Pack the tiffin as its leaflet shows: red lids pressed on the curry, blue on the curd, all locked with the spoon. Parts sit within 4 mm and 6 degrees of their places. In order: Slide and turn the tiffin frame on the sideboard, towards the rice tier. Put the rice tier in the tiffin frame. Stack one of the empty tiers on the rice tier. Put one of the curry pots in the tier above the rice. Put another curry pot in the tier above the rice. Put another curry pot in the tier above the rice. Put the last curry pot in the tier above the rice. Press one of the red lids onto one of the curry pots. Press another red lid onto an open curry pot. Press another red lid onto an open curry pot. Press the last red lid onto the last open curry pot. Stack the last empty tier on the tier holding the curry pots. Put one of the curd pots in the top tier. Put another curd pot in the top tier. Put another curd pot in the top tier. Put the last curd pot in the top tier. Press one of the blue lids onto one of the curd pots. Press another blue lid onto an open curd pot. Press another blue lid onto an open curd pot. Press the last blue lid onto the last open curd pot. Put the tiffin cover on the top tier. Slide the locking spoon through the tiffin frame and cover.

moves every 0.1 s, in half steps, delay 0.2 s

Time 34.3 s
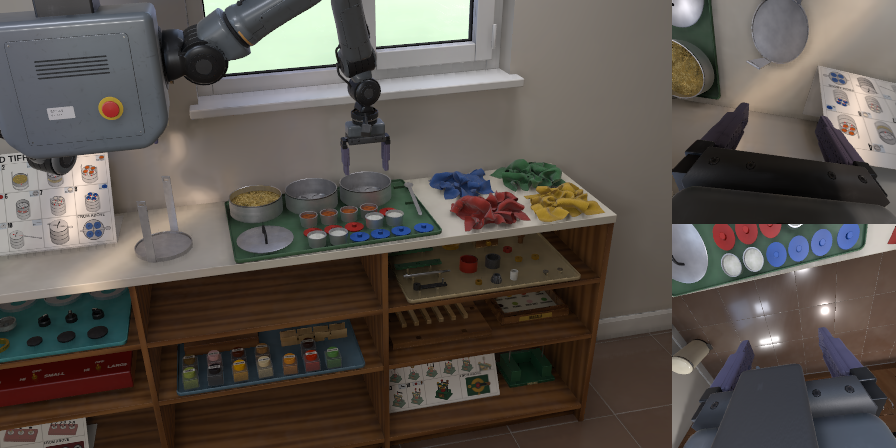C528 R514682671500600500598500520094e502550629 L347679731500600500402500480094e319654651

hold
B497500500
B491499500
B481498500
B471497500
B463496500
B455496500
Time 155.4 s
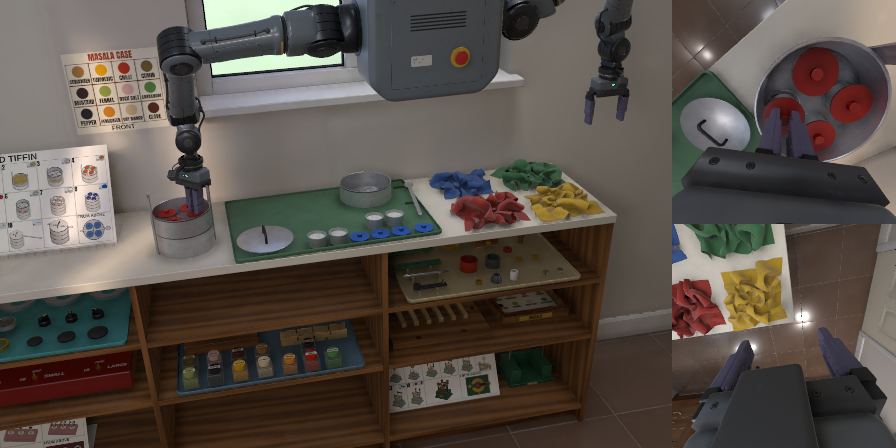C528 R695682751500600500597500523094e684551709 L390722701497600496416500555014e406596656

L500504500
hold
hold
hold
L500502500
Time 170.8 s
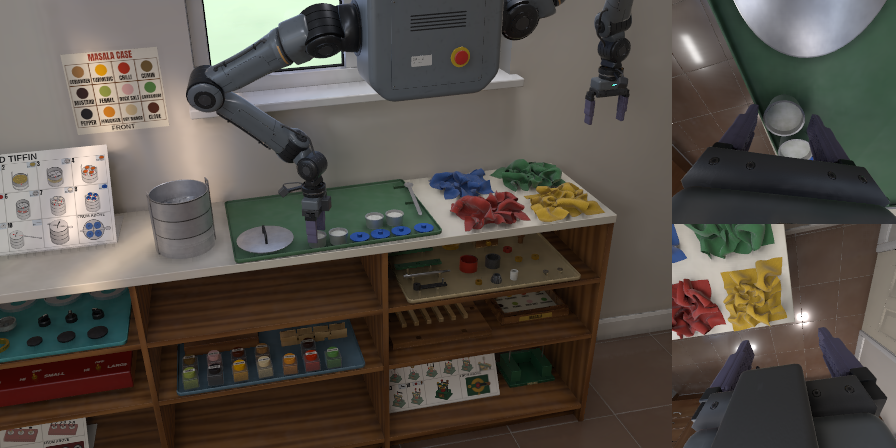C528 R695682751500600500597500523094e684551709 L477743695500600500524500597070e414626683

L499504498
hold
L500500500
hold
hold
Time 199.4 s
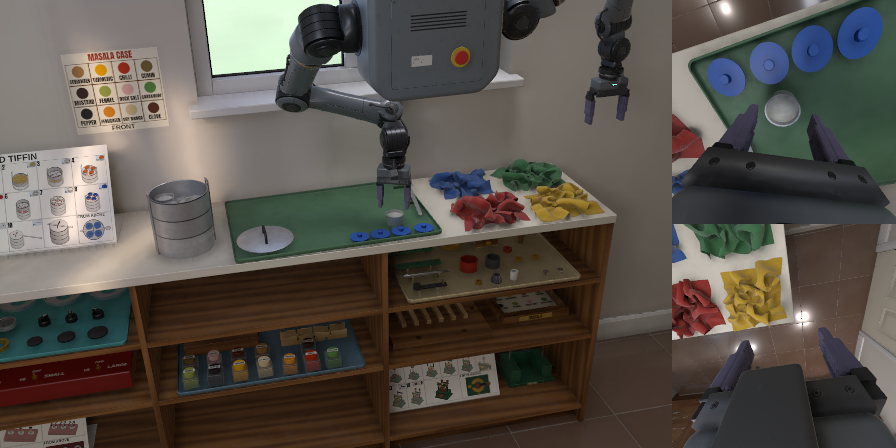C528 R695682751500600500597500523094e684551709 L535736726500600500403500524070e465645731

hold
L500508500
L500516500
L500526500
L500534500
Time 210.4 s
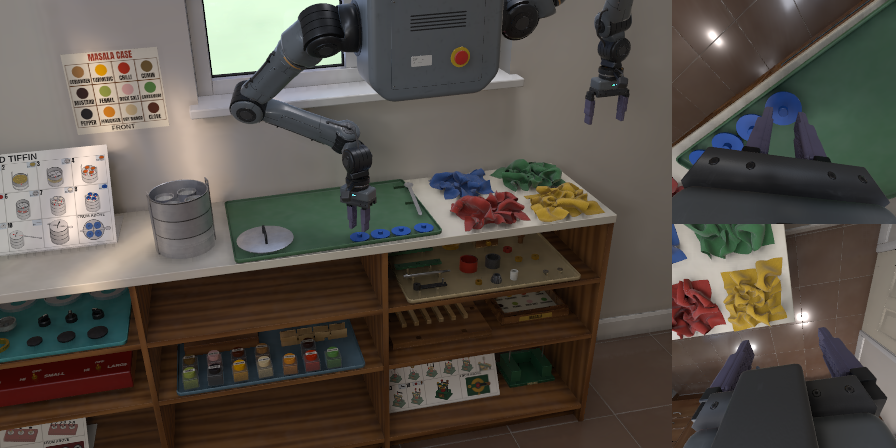C528 R695682751500600500597500523094e684551709 L508742703500600500416500555032e436644709

L500512500
L500506500
hold
hold
hold
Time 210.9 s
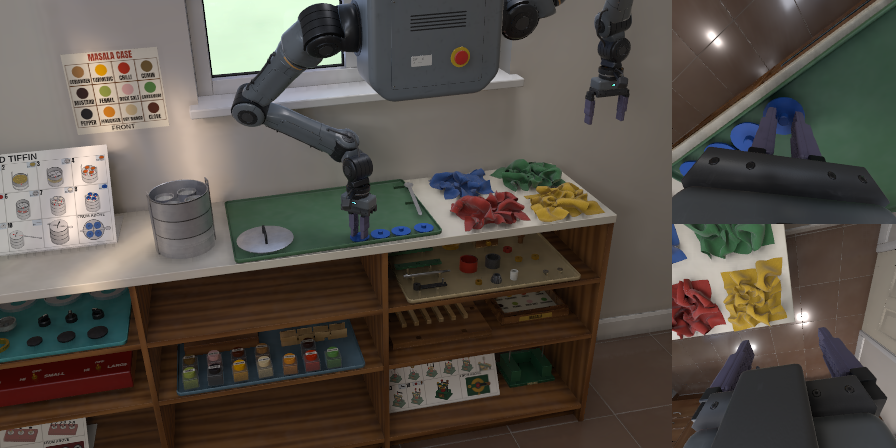C528 R695682751500600500597500523094e684551709 L508747703500600500416500555016e437646708

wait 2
L500488500
L497472500e492488506
L483454501e478476505
L463442502e461464493
L433444501e438444475
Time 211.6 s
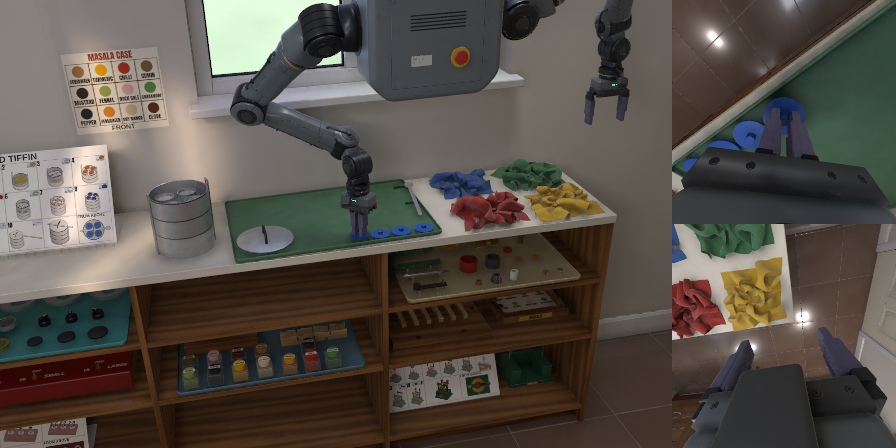C528 R695682751500600500597500523094e684551709 L508744703500600500416500555014e436645708

L412452503
L403454502
L402456500
L400458502
L400456502
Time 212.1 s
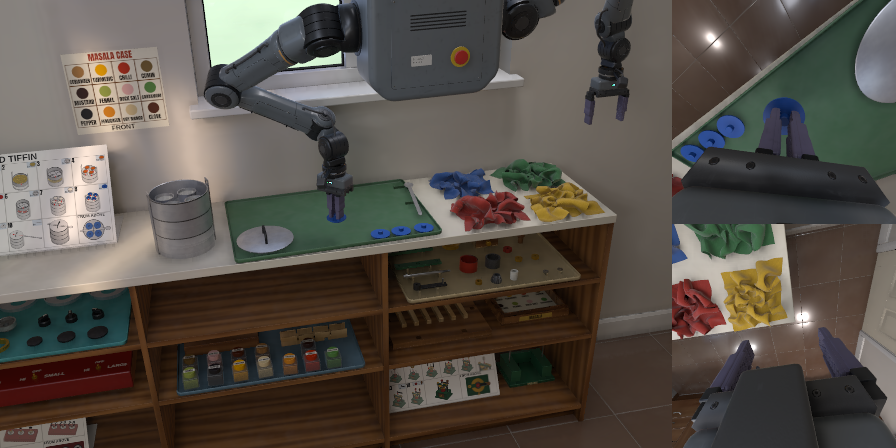C528 R694682751500600500597500523094e684551709 L489730703500600500417500555014e419628699

L400456502
L402458503
L402458503
L402456503
L400456502
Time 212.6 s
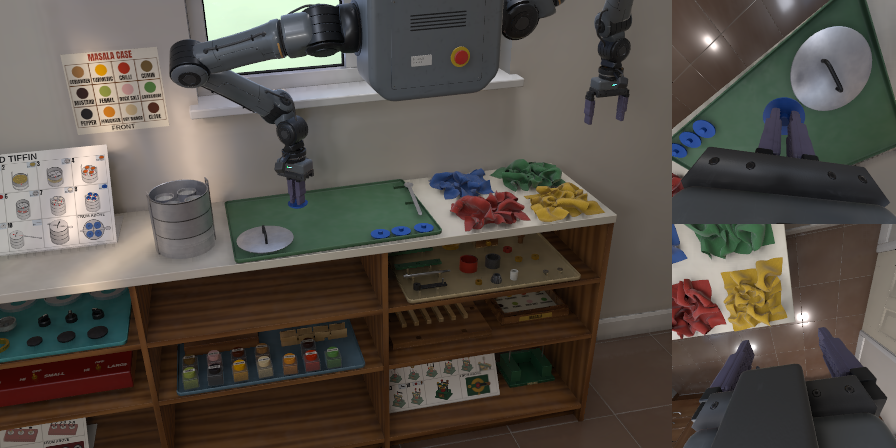C528 R695682751500600500597500523094e684551709 L462717704500600500417500555014e406606673

L400456502
L400456502
L400458502e516474440
L399462503e515484452
L398466501e510490468
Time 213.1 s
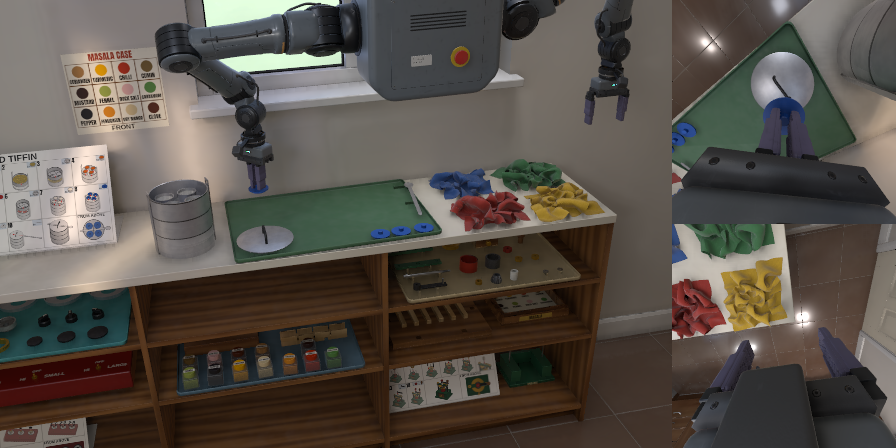C528 R695682751500600500597500523094e684551709 L434705705500600500417500555014e407592650

L396474503e504494483
L393484502
L393492502
L392498504
L392502504
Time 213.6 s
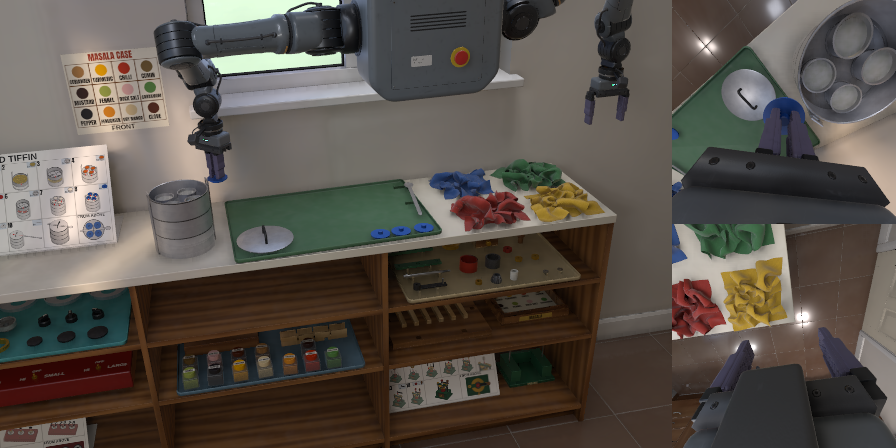C528 R695682751500600500597500523094e684551709 L405697705500600500417500555014e409590642

L393506502
L402514500
L418520500
L444520502
L467516501
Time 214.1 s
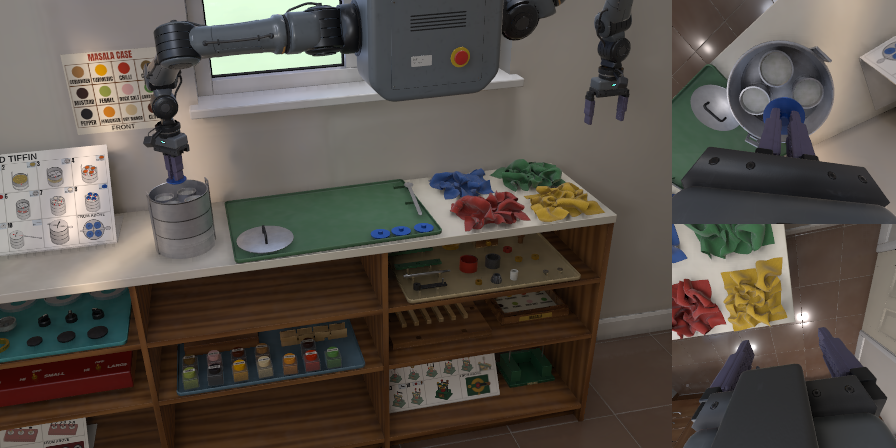C528 R695682751500600500597500523094e684551709 L376698706501600500417501555014e407592650

L484510500
hold
hold
hold
L501506502
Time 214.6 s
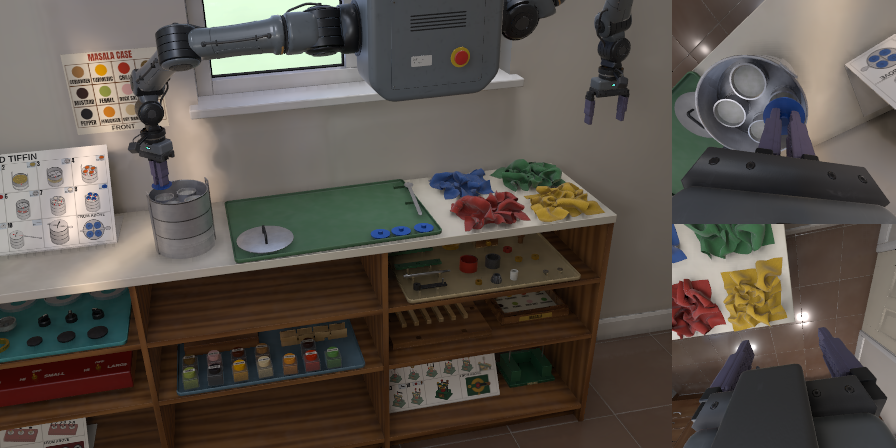C528 R695682751500600500597500523094e684551709 L367702706500600500417500555014e406594656

L501514502
L502526499
L502532499
L501528502
L498520501
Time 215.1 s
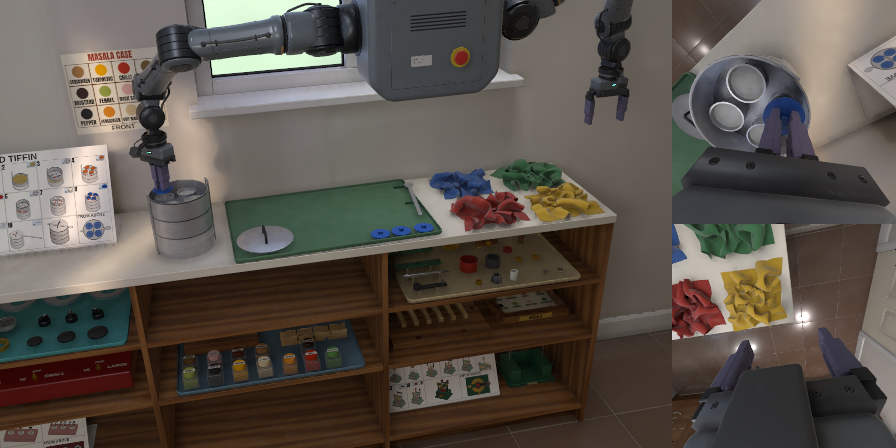C528 R695682751500600500597500523094e684551709 L367706706500600500417500555014e406595657

L500514500
L500512500
L502512499
L502514499
L504518499
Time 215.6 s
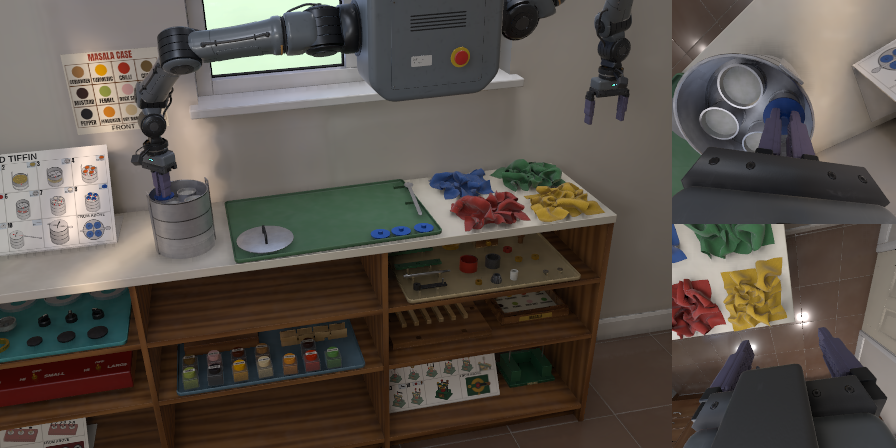C528 R695682751500600500597500523094e684551709 L367711706500600500416500555014e405597660

L506522498
hold
hold
L503508497
L502498499
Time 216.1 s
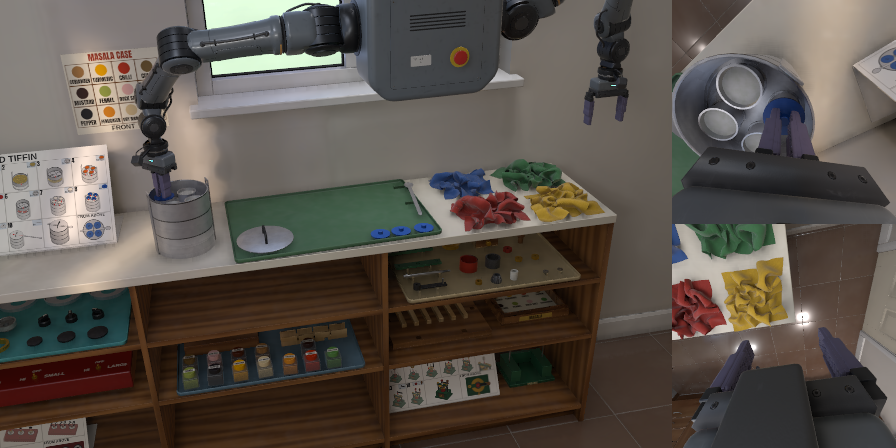C528 R694682751500600500597500523094e684551709 L367711706500600500416500555014e405597660

L500488500
L498482501
hold
L500496500
hold
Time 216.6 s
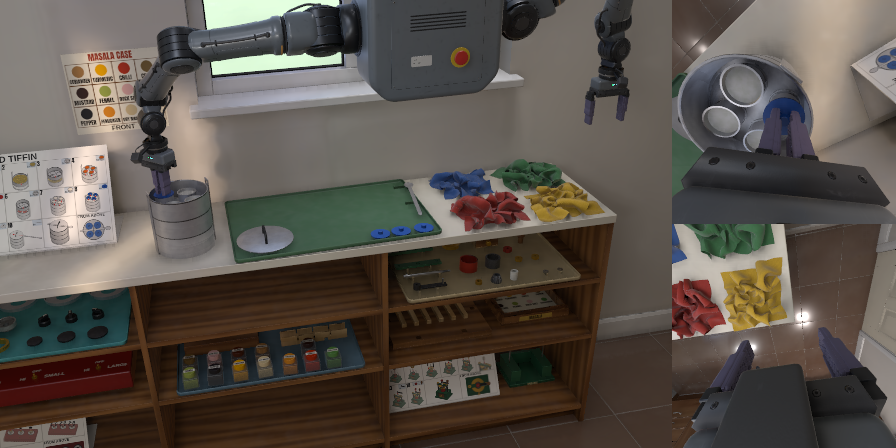C528 R695682751500600500597500523094e684551709 L367709706500600500416500555014e405596659

hold
L498508501
L498514501500500500514
L500512500
L500506500
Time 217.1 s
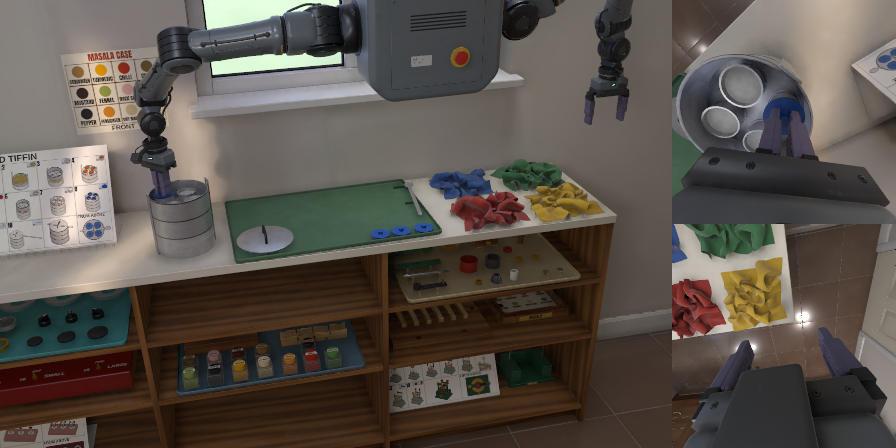C528 R695682751500600500597500523094e684551709 L367710706500600500417500555014e405596659

hold
hold
hold
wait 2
L500490500
L500474500
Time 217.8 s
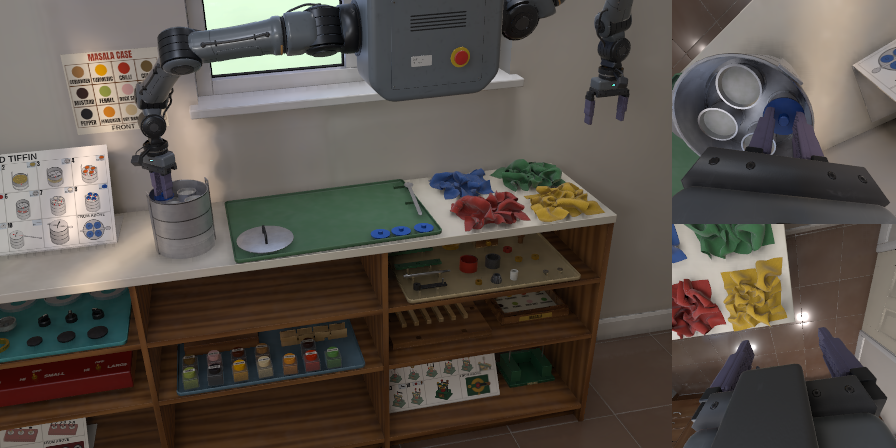C528 R695682751500600500597500523094e684551709 L367711706500600500416500555028e405597660

L502454499
L509444495
L524452483499502498500
L543470470499504498500
L564486458500504500500e516482435
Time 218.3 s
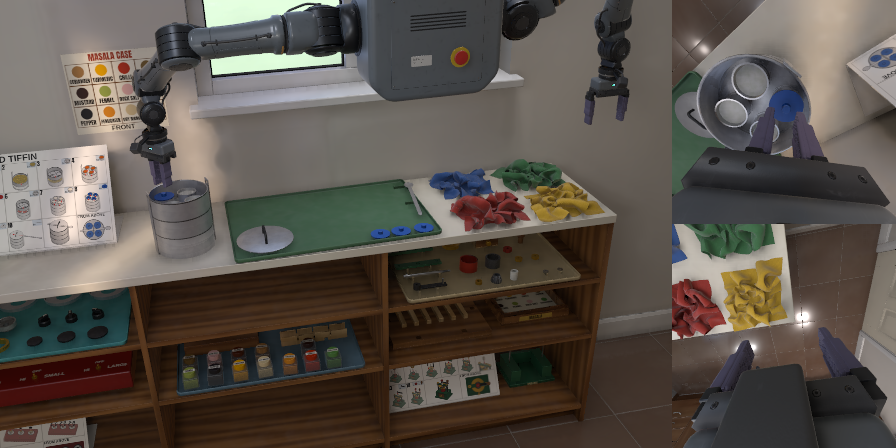C528 R694682751500600500597500523094e684551709 L369700705500600500417500555028e406594655

L580498450500504500504e521486428
L588504453502506499500
L595510464502506499500
L599516478499506498500
L600520496499506498500
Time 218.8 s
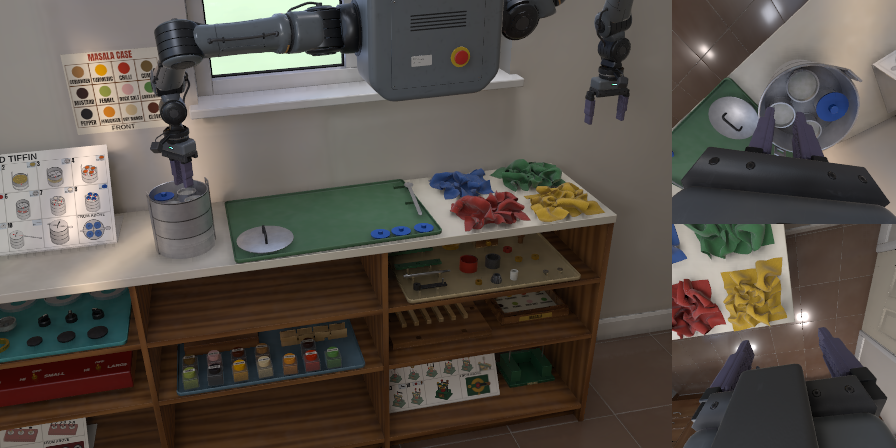C528 R695682751500600500597500523094e684550709 L389698694500600500419500559028e411588638

L599524507
L599526510500504500500e493510514
L598526512500506500500e489516522
L597526514502506499500
L598526512502506499500
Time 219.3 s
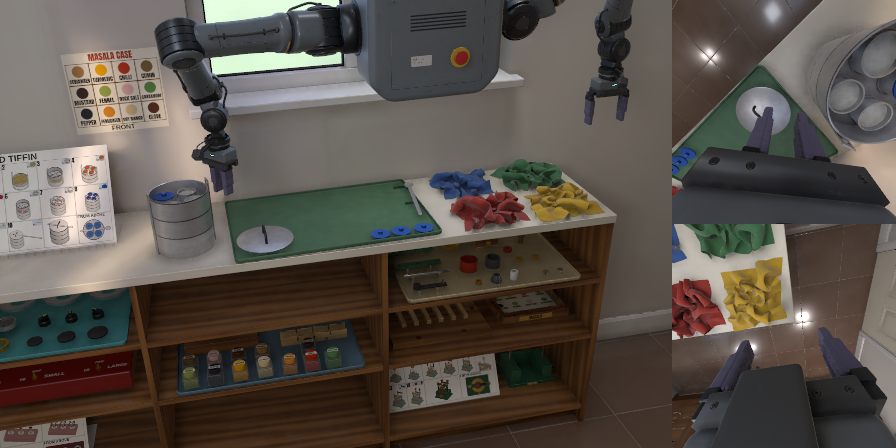C528 R695682751500600500597500523094e684551709 L417704693500600499422500563032e412587636

L600526511499506498500
L600526514499506498500
L598526512500506500500
L600526511500506500500
L598526512502506499500
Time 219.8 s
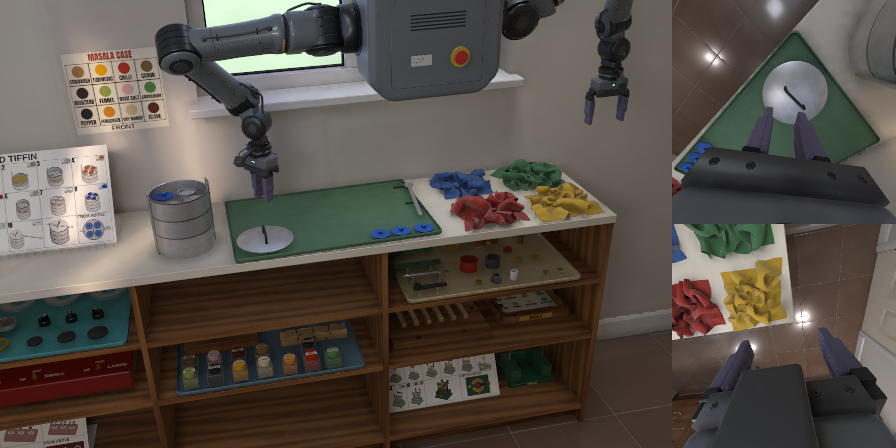C528 R695682751500600500597500523094e684551709 L444712697500600499426500567032e407594650

L597526514502506499500
L598526512500506500500e514564618
L600526514500506500500e527568628
L600526514500504500500
L599526510500504500500
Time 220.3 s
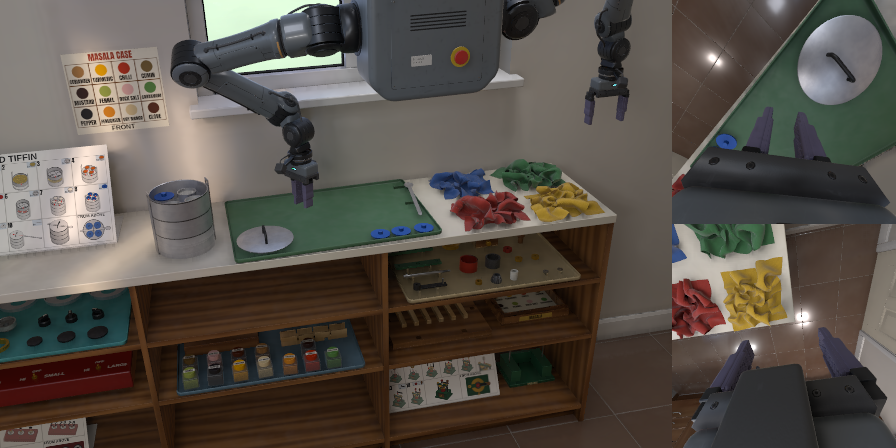C528 R695682751500600500597500523094e684551709 L472719700500600500430500571032e407609678

L598526512500506500500
L600526514499506498500e585570601
L600526514500506500500e596566592
L598526512500506500500e603564576
L597526511500506500500e604558560
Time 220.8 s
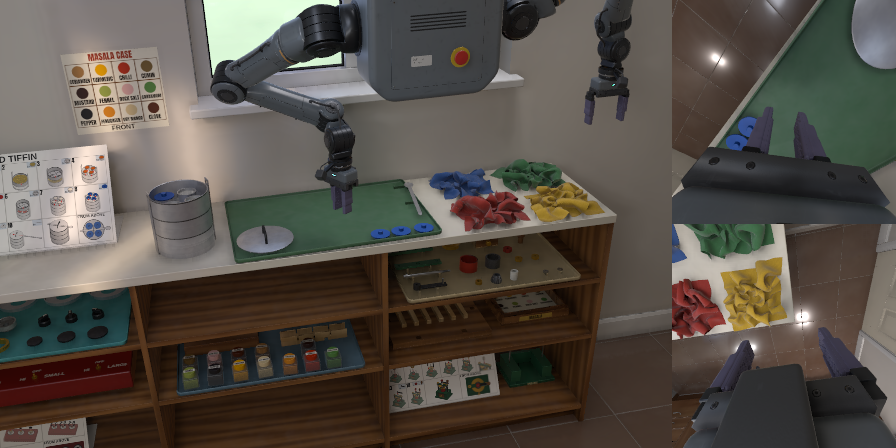C528 R695682751500600500597500523094e684551709 L499727704500600500434500575032e425630709

L586528510500504500500e592546543
L572528508500504500500
L545526504
L520522502500502500500
L504512502
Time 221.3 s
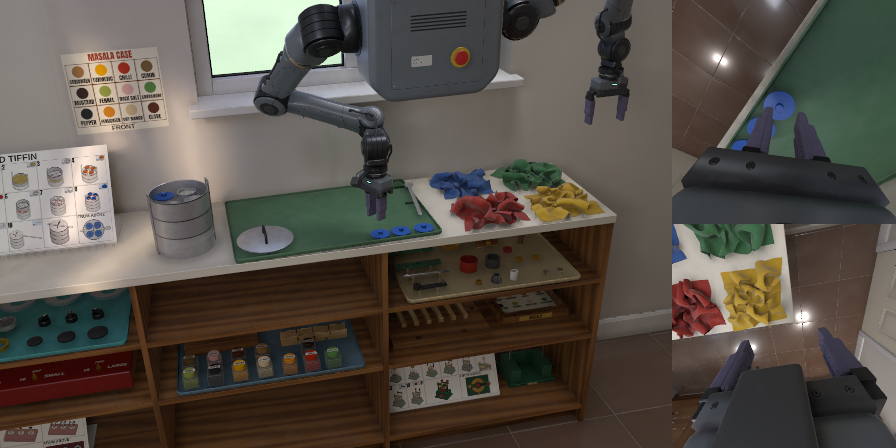C528 R695682751500600500597500523094e684551709 L523734706500600500437500578032e451644724

hold
hold
hold
L500508500
L502520499
L500534497
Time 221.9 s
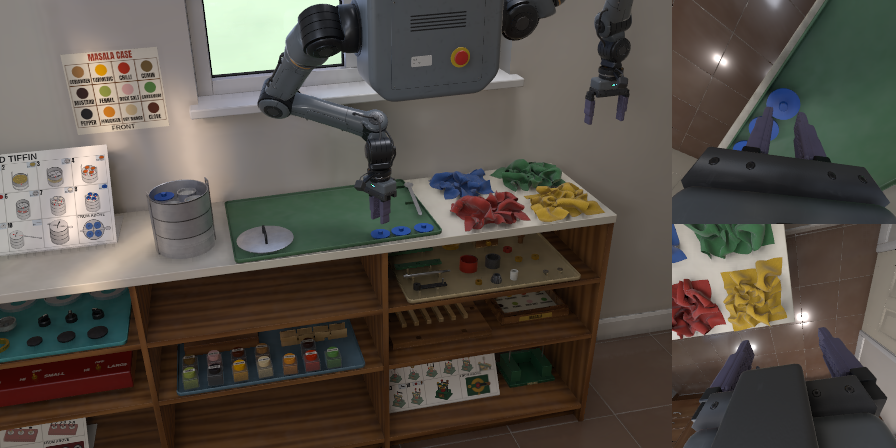C528 R695682751500600500597500523094e684551709 L524737707500600500438500578032e454646724

L502544499
L500538500
L500524500500500500468
L500512500
L500506500
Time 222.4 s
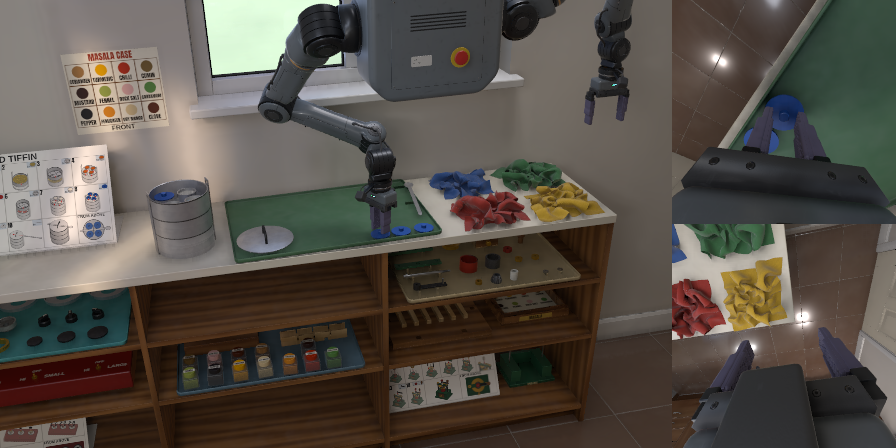C528 R695682751500600500597500523094e684551709 L524745706500600500438500578032e454649721

L500502500
hold
hold
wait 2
L500488500
L497474500
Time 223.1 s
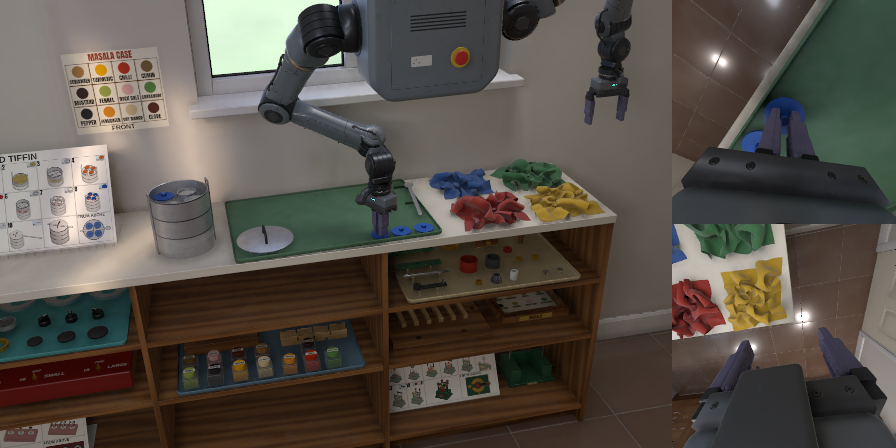C528 R695682751500600500597500523094e684551709 L524747706500600500438500578014e454649721

L483458496e482482507
L465448492e465472505
L437452487e439462488
L414464480e412454469
L400470476e401444452
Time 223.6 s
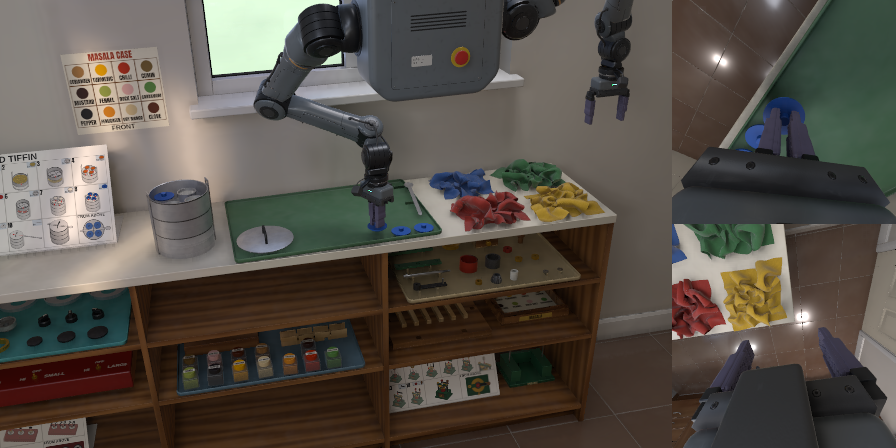C528 R695682751500600500597500523094e684551709 L520738706500600500438500578014e450645722

L399472474e397436437
L400472476
L400472476
L400470476e414424374
L400470476e430422361
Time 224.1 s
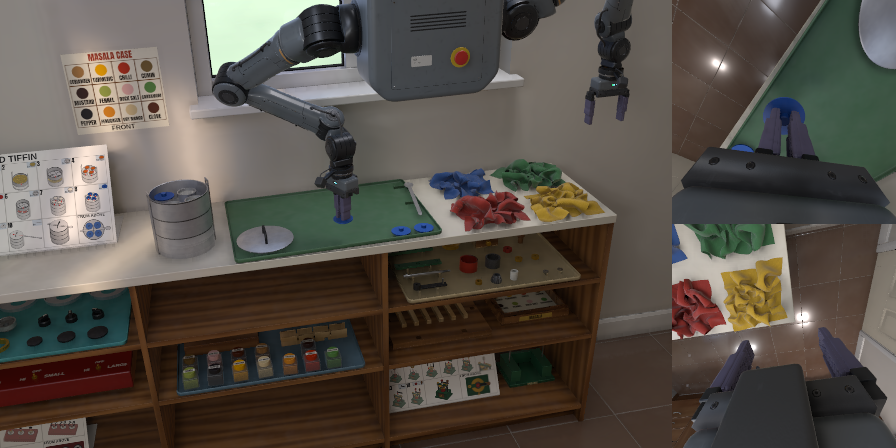C528 R695682751500600500597500523094e684551709 L494729699500600500438500578014e423629707

L399472474
L397472476
L399472477
L400470476
L400470476
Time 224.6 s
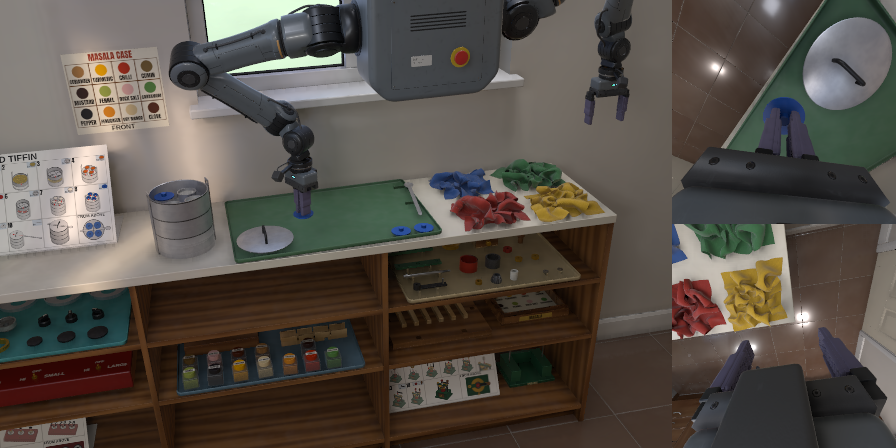C528 R695682751500600500597500523094e684551709 L466721693500600500437500578014e406607671

L397472476
L397472476
L400470476e529462422
L400472476e529472435
L400472476e526478450
